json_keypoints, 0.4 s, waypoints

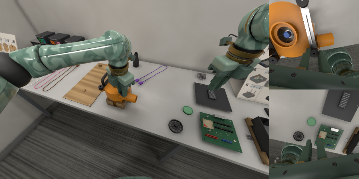R 441 -303 1019, 0 -2 -100, 17 -99 2, 14. L 472 55 948, 0 0 -100, -70 -71 0, 21. Base. Head 0 48. Camera 178 0 1294, 67 0 -74, 0 -100 0
{"right": {"points": [440.2, -299.7, 1139.3, 437.9, -285.8, 1018.9, 443.5, -319.2, 1019.8]}, "left": {"points": [472.3, 54.5, 1068.3, 457.8, 39.9, 948.3, 486.9, 69.4, 948.4]}, "base": [0.0, 0.0, 0.000], "head": [-0.001, 0.836]}

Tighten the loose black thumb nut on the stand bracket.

{"right": {"points": [440.2, -299.4, 1139.3, 437.9, -285.6, 1018.9, 443.5, -319.1, 1019.7]}, "left": {"points": [471.8, 54.5, 1066.7, 454.8, 51.3, 946.8, 487.8, 58.1, 946.7]}}
